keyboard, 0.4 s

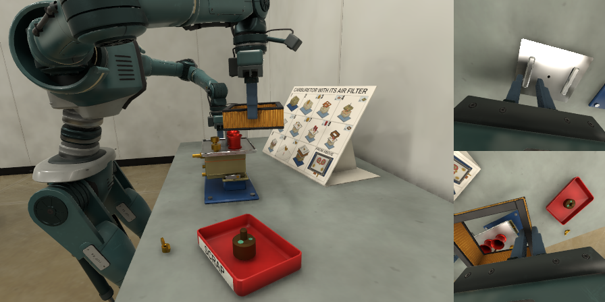R 52 65 566, 0 100 0, -13 0 -99, 11. L -37 239 1022, 0 100 -1, 9 -1 -100, 28. Base. Camera 295, -1 25 97, 100 5 0

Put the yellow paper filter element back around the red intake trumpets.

R> a47 f7 w63 q11 x3 L> f5 w2
